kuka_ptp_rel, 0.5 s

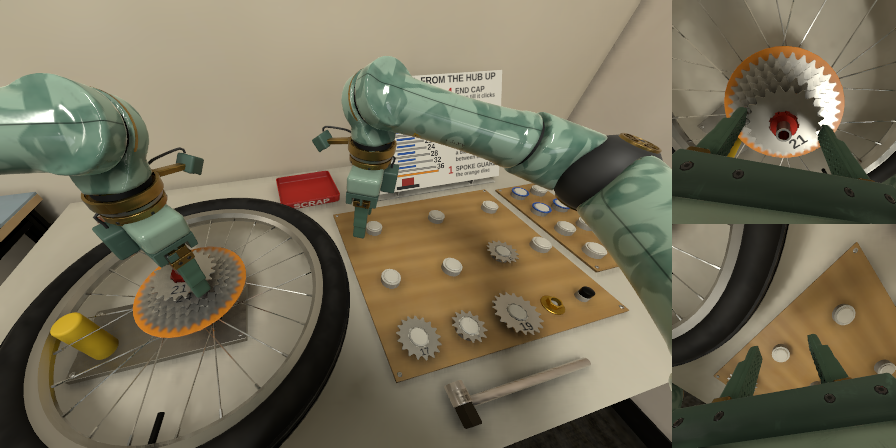R joints 102 35 -76 100 136 -127 50, 525 -153 134, 0 1 -100, 87 -50 0, 57. L joints 131 36 -110 112 138 -95 49, 475 146 142, 0 1 -100, -77 -64 -1, 87. Torso joints 210. Base. Head -14 43. Camera 205 -20 442, 71 -18 -68, -25 -97 0

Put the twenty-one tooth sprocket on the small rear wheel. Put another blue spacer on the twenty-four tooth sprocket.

L: PTP_REL {A1 -1.26, A2 0.06, A3 -0.29, A4 0.46, A5 -1.84, A6 1.04, A7 0.11}
L: GRIP(76.9)
